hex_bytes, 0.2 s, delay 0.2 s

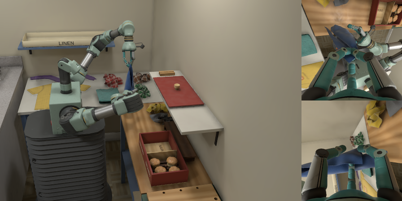R -72 944 1776, 39 27 88, -57 82 0, 34, tips 0 -25 147, 22 13 146, -22 13 147. L -105 748 1824, 8 94 -34, 66 -30 -68, 0, tips 0 3 148, 6 -5 148, -8 -4 149. Base. Camera 1156, 2 49 87, 100 -4 0

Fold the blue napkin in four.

800800800800800800C25800800800800800800800800800800800800800800800C35800800800800800800800800800800800800
